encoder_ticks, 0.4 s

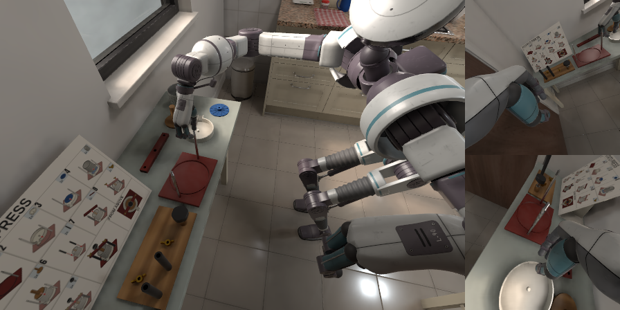R joints 115 33 -76 96 84 -74 -7, 758 -12 78, -8 -20 -98, 37 90 -21, 20, tips 21 38 153, 30 78 155, 6 78 154. L joints -19 67 102 131 97 -97 18, 385 543 331, 0 0 -100, -100 0 0, 28, tips 21 -34 153, 30 -82 155, 6 -82 154. Torso joints 286. Base. Camera 587 640 715, -1 -64 -77, -100 -2 2
3352,2429,1182,3143,3006,1206,1973,20,21,38,153,30,78,155,6,78,154,1837,2806,3203,3536,3153,939,2252,28,21,-34,153,30,-82,155,6,-82,154,286,0,0,2048

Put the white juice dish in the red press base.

3340,2428,1180,3126,3001,1216,1951,20,21,38,153,30,78,155,6,78,155,1837,2806,3203,3536,3154,939,2252,28,22,-34,153,30,-82,155,6,-82,154,286,0,0,2048
